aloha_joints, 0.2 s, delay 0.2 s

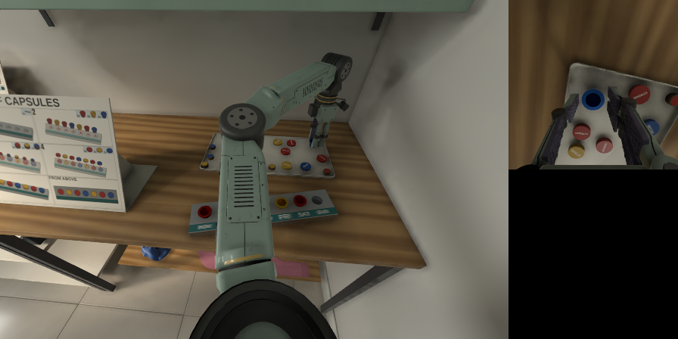R joints -17 105 89 62 77 98 30, 841 -162 843, 0 0 -100, -97 -24 0, 47. Torso joints 515. Base. Head 6 45. Camera 237 9 1248, 71 8 -70, 11 -99 0
[-0.298, 1.836, 1.547, 1.076, 1.347, 1.715, 0.531, 0.39, 0.515, 0.000, 0.000, 0.000, 0.106, 0.777]

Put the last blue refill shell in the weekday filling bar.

[-0.297, 1.836, 1.546, 1.076, 1.347, 1.715, 0.531, 0.00, 0.515, 0.000, 0.000, 0.000, 0.106, 0.776]
